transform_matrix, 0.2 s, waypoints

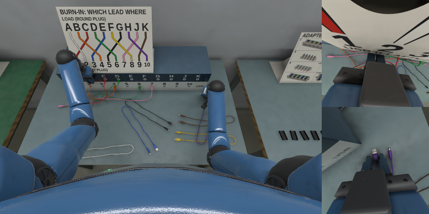R 584 -290 16, 35 -14 -93, -37 -93 0, 26. L 623 397 124, 23 0 -97, 0 -100 0, 9. Base. Head 0 62. Camera 96 0 803, 47 0 -88, 0 -100 0
right matrix: 0.862 -0.366 0.350 0.584 -0.338 -0.931 -0.139 -0.290 0.377 0.002 -0.926 0.016; gripper: 0.026
left matrix: 0.972 0.001 0.235 0.623 0.001 -1.000 -0.002 0.397 0.235 0.002 -0.972 0.124; gripper: 0.009
base: 0.000 0.000 0.000
head: 0.001 1.082

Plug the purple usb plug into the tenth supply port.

right matrix: 0.865 -0.360 0.351 0.583 -0.332 -0.933 -0.137 -0.290 0.376 0.002 -0.926 0.015; gripper: 0.000
left matrix: 0.974 0.002 0.228 0.620 0.003 -1.000 -0.001 0.397 0.228 0.001 -0.974 0.125; gripper: 0.021
head: -0.001 1.081
